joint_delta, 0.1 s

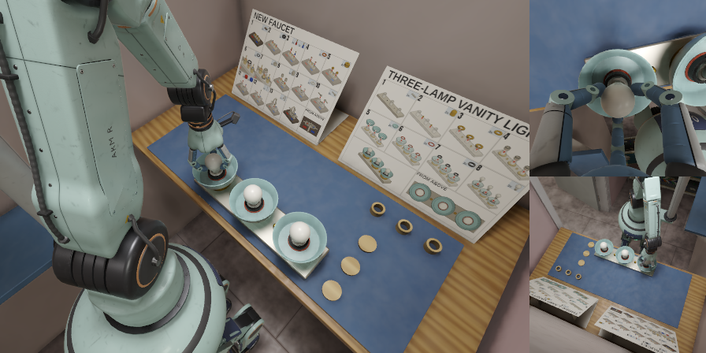R joints -31 13 136 -8 26 170, 270 173 131, 0 0 -100, -66 -75 0, 42, tips 0 -29 147, 25 15 146, -25 14 146. Torso joints 291. Base. Camera 41 -279 743, 39 42 -82, 69 -72 -4

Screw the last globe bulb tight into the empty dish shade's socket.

R500499500500502470487t500499500i501500500m499500500 B500500500
